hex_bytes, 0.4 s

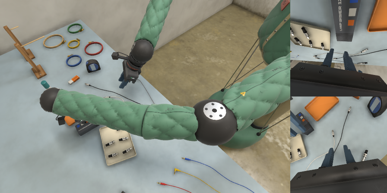R -134 644 496, -51 85 -8, -15 0 99, 32. L -217 660 340, 52 84 17, -32 0 95, 32. Camera 1527, -3 84 54, 100 3 0

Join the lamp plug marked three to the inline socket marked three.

8FA7439938028007FDB669313FA7A47757C372AB66
